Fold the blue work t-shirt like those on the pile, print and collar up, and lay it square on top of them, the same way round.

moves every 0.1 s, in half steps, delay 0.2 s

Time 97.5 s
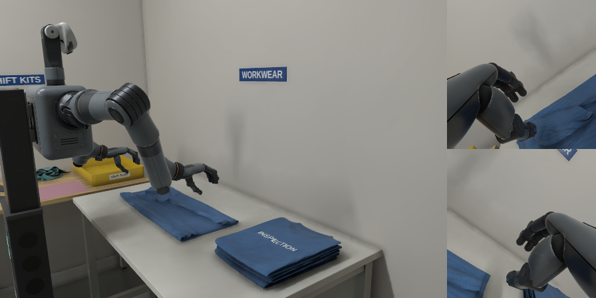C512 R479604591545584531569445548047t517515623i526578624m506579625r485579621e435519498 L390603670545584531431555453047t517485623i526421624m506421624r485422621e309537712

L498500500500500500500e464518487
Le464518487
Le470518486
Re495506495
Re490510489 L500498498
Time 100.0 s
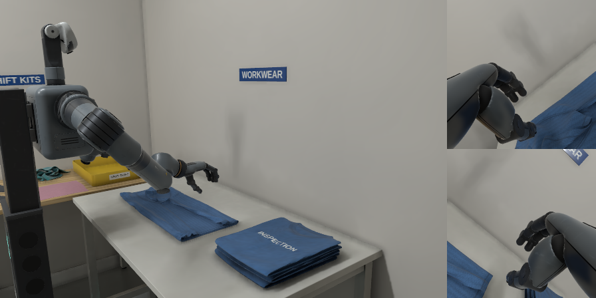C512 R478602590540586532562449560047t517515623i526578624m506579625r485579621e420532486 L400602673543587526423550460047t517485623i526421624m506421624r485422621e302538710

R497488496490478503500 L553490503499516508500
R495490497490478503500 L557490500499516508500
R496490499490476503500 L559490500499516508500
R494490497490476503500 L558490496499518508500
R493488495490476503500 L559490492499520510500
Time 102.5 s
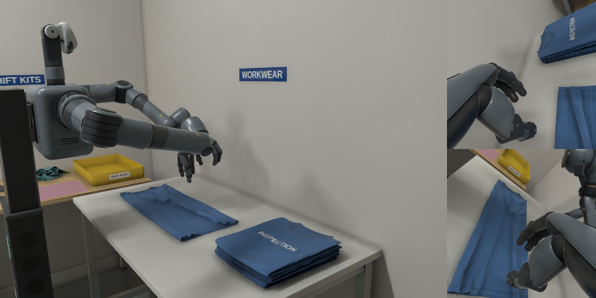C512 R461590580503600508462493592047t517515623i526578624m506579625r485579621e421532486 L483592628507600501407506537047t517485623i526421624m506421624r485422621e384519685

R483498492492482501500 L550496439499512506500
R485494492492482501500 L548492441499512506500
R485496492492484503500 L545494443499512504500
R485496492494486503500 L541496448501510504500
R489498495496490501500 L526498468500506502500
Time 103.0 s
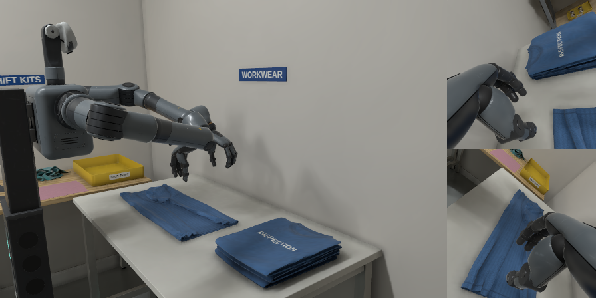C512 R457589577500600502447499585047t517515623i526578624m506579625r485579621e424528488 L496590611501600499412501548047t517485623i526421624m506421624r485422621e395524662

hold
hold
hold
hold
hold
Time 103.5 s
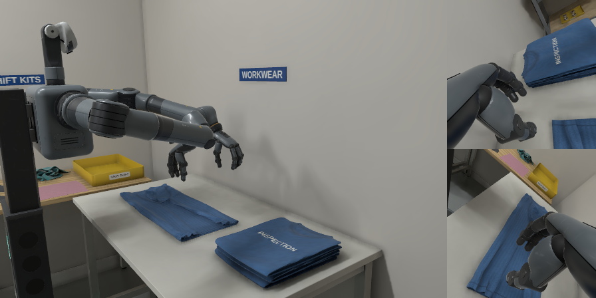C512 R455589577500600500443500582047t517515623i526578624m506579625r485579621e425527489 L499589607500600499414500550047t517485623i526421624m506421624r485422621e397526654

R502506498 L500506498
R500516500e500518500 L500516500e502512498
R500528500e498532498 L500530502e500526498
R500540500e500542500 L500540502e502538498
R500548500e500544500 L500548500e502546498
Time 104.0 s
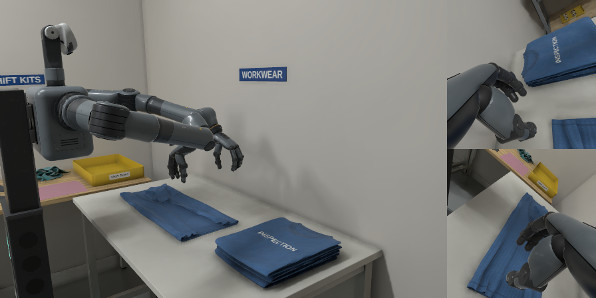C512 R455592577500600500443500582047t517515623i526578624m506579625r485579621e425531489 L499593607500600499414500550047t517485623i526421624m506421624r485422621e397529654

R500548500e500544500 L500548498e500546498
R500540500e500538500 L500540500e502538498
R500536502e500536500 L500536502e500536500
R498542502e502544500 L498542502e502544500
R498536500e500538498 L498534500e500536502
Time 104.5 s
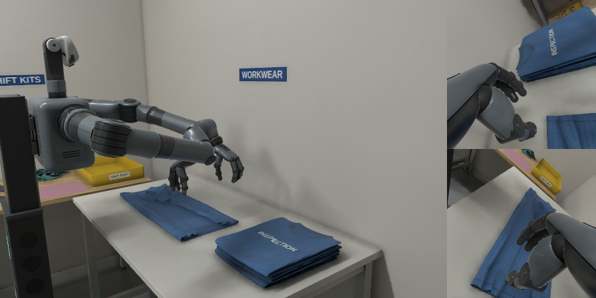C512 R456604577500600500443500582047t517515623i526578624m506579625r485579621e425542489 L500605607500600499414500550047t517485623i526421624m506421624r485422621e397540653

R500532500e500530500 L500532500e502534500
R500534500e500534500 L500534500e502538500
R498538500e500540500 L498538498e502538500
R500538500e500538500 L500538500e500538500
R500538500e500538500 L500538500e500538500
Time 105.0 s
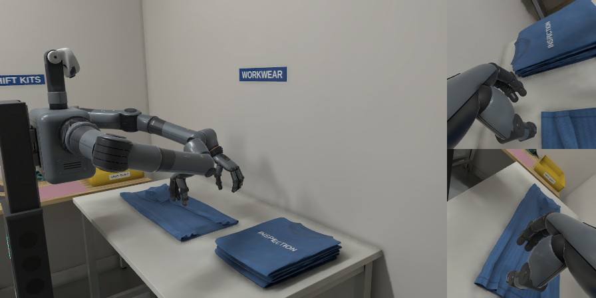C512 R455614577500600500443500582047t517515623i526578624m506579625r485579621e425552489 L499615607500600499414500550047t517485623i526421624m506421624r485422621e397550654

R500538500e500540500 L500538500e502538498
R500538500e500538500 L500536500e500536500
R500538500e500540500 L500538500e500540500
R498540500e500542498 L498540502e500542502
R500534500e500534500 L500534500e500536500
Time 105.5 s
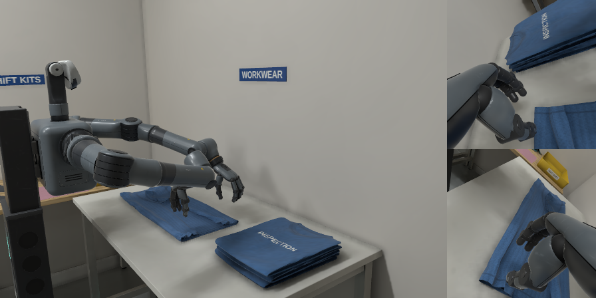C512 R456625577500600500443500582047t517515623i526578624m506579625r485579621e425562489 L499625607500600499414500550047t517485623i526421624m506421624r485422621e397561653

R500524500e500530500 L500524500e500528502
R500512500e500520498 L498512500e503518504
R498502500
hold
hold
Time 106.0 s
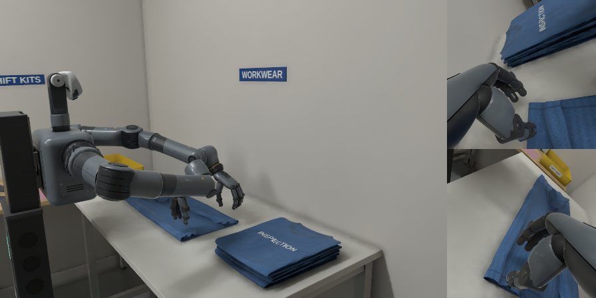C512 R456630577500600500443500582047t517515623i526578624m506579625r485579621e425569489 L499630607500600499414500550047t517485623i526421624m506421624r485422621e397567654

hold
R500514502 L498512500
R501526504 L496524501
R501534506 L492536503
R501540506 L492540503
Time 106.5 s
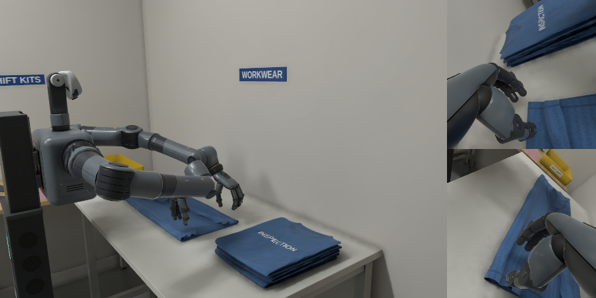C512 R455633577500600500443500582047t517515623i526578624m506579625r485579621e425570489 L499633607500600499414500550047t517485623i526421624m506421624r485422621e397568654

R499542506 L492540503502502500500
R501542506 L490540503
R501536506 L492536503
R501530504 L492530503
R498516502 L496516501
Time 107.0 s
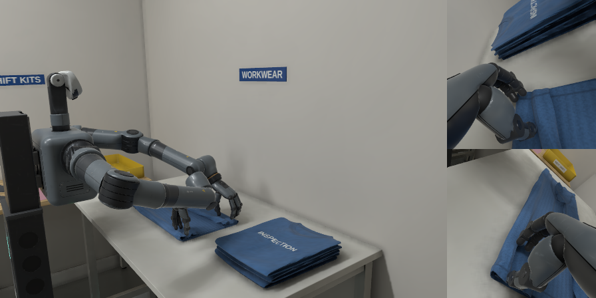C512 R456643579500600500443500582047t517515623i526578624m506579625r485579621e427576491 L497643608500600500414500551047t517485623i526421624m506421624r485422621e396573655

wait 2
Ri500500501
R500502500
hold
R500504498 L500502500
Ri500501500 L500506500
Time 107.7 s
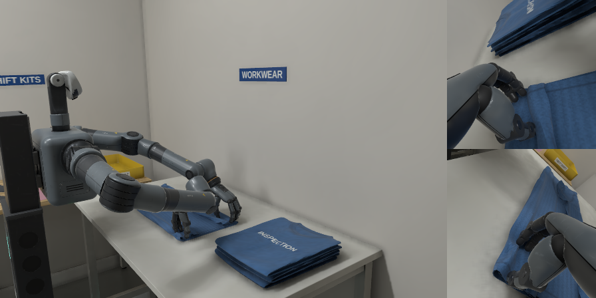C512 R456645579500600500443500582046t517515623i526578625m506578625r485579621e427578491 L496645608500600500414500551047t517485623i526421624m506421624r485422621e396574655

L500508500
R500504500
L498506500m500500501
Lt500500501
hold
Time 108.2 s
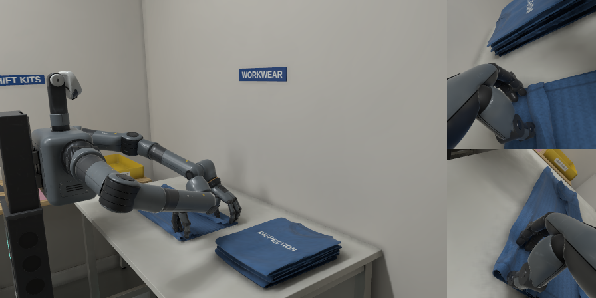C512 R456645579500600500443500582046t517515623i526578625m506578625r485579621e427578491 L497646608500600500414500551047t517485623i526421624m506422624r485422621e396575655

Ri500502499 Li500501501
hold
Rm500501500
hold
Rt500503500i500498500m500498500r500497500 Lt500497500i500504500m500503500r500503500
Rt500505500i500496500m500496500r500495500 Lt500495500i499507500m500505500r500505500
R500506500 L500508502m500505500r500505500
Rt500505500i500496500m500495500r500495500 Lt500494500i499507500m500505500r501506500
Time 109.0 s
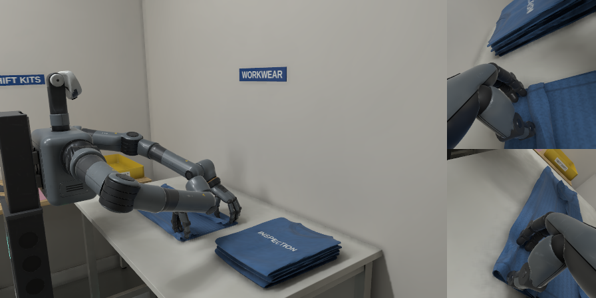C512 R456645579500600500443500582045t517516623i526578624m506578624r485578621e427578491 L496646608501600500414500551045t517484624i526423625m506423625r485423621e396575655

Rt500504500i500496500m500496500r500495500 Li499508499m500505500r501506500
Rt500504500m500496500r500495500 Lt500494499i499508499m500505500r501506500
Rt500504500i500497500m500496500r500495500 Lt500493499i499508499m500505500r501506500
R502506498t500504500i500496501m500496501r500495500 Lm500505500r501506500
Rt500505500m500496501r500495500 Lt500495500i500505500m500505500r501506500
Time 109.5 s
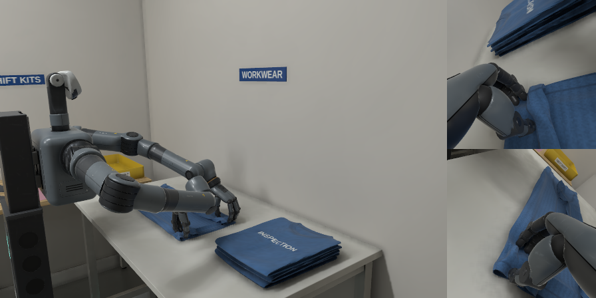C512 R456645579500600500443500582036t517520624i526573624m506573624r485570621e427578491 L496646609500600500414500551031t516479624i525433625m506431624r486432621e396575655

Rt500505500i500496500m500495500r500495500 Lt500495500i500505500m500505500r501506500
Rt500505500i499494500m500494500r500495500 Lt500495500i500505500m500505500r501506500
Rt500505500i499494500m500494500r500495500 L500508500t500494500i499506500m500504500r501506499
Rt500505500i499494500m500495500r500495500 Lt501493500i499506500m500504501r501506499
R502506498t501506500i499493500m500494500r500495500 Lt501493500i499506500m500504501r501506500
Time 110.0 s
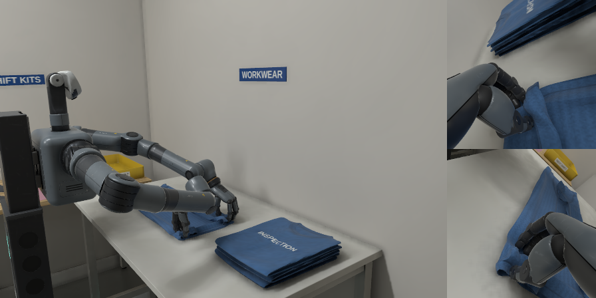C512 R455645579500600500443500582026t516525624i525569625m506567625r486562621e427578491 L496646609500600500414500551019t516474624i525439625m506438624r486441621e396575655

Rt501506500i499493500m500494500r500495500 Lt501493499i499507499m500505500
Rt501507499i499493499m500494499r501494500 Lt500492499i499508499m500506500r500505500
Rt500508499i499491499m500494499r501494500 L500508502t500492500i499507499m500506500r500505500
Rt500506499i499491499m500494499r501494499 Lt500497500i499507499m500505500
Rt501502499i500497499m500495500r501493499 Lm500506499
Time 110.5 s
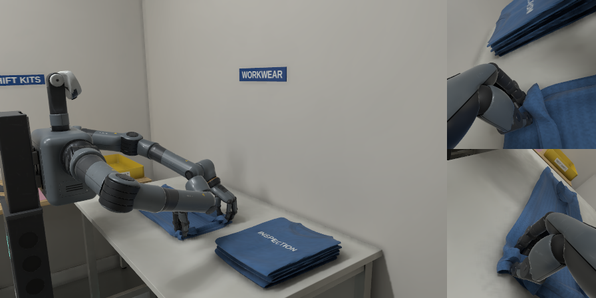C512 R455645579500600500443500582015t516530624i525562625m506560625r487555622e427578491 L496645608500600500414500551007t517469624i524446626m506445625r487449621e396575655

Rm500495500 Lt501493498i500503499m500502499
Rm500495500 Lt502481495i499509497m500503498
Rm500494500 Lt503471490i499515494m500506496
Rm500494500 Lt504464485i498520491m500509495
Rt501513497i499493498m500497498r500501500
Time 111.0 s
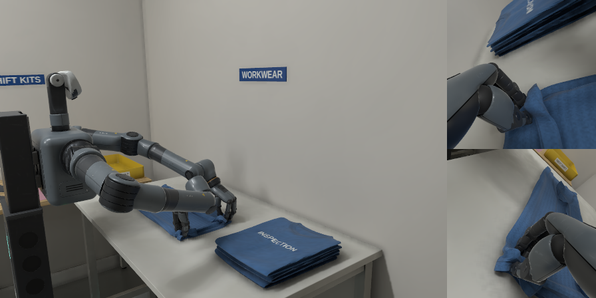C512 R455645579500600500443500582011t516529624i525559625m506554625r487549621e427578491 L496645608500600500414500551002t516467625i524448625m506448625r487452621e396575655

Rt502525492i499487495m500494496
Rt504533487i499483493m500492494
hold
hold
Rr500498499
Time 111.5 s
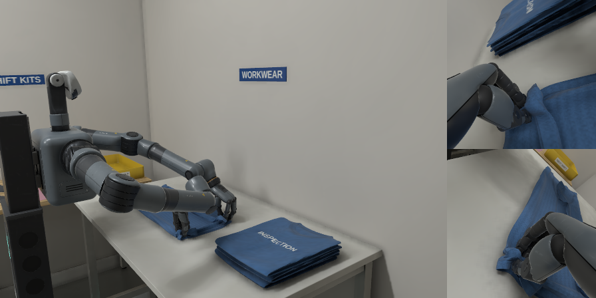C512 R456645579500600500443500582003t516535623i524556624m506553624r487551622e427578491 L496646608500600500414500551001t516466625i524449625m506448624r487451622e396575655

Ri499485494m500490496
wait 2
R500498498t504528488m500489495 L505500503t505465485
R498492498i499485493 L505490503
R496482503r500497500 L501480508
R493470509 L494468513500498500500
R486460516i499485494 L488458518
R483454523t505529488r500498499 L483452525500500500500
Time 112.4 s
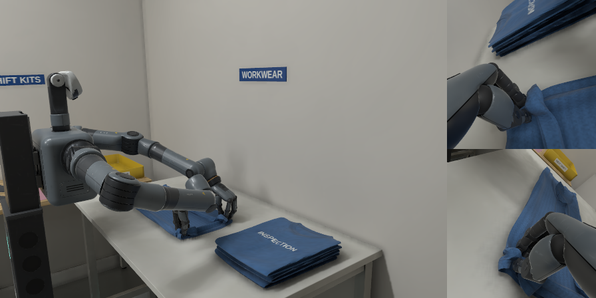C512 R455643579500600500443500582002t516535623i524555624m506553625r487550622e427575491 L497643609500600500414500551001t516466625i524448625m506448625r487451622e395572658

R482450529 L482450529
R480450531m500489495r500498499 L480450529
R480452529i499484493m500488495 L480452529
R481458525 L482458527e485466534
R488474516t505530487 L488474516
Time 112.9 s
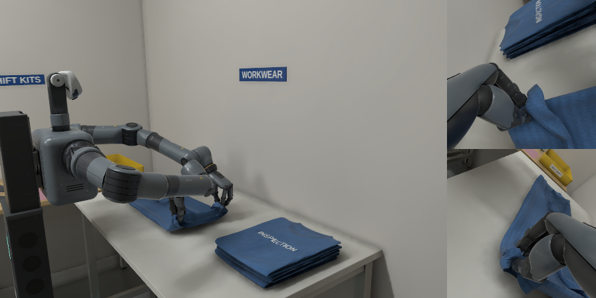C512 R451630586500600500443500582002t516535623i524555624m506553625r487550622e429570492 L492630616500600500414500550001t516466625i524448625m506448625r487451622e392564671

Ri499484493
hold
L502500500
Rm500488494
hold
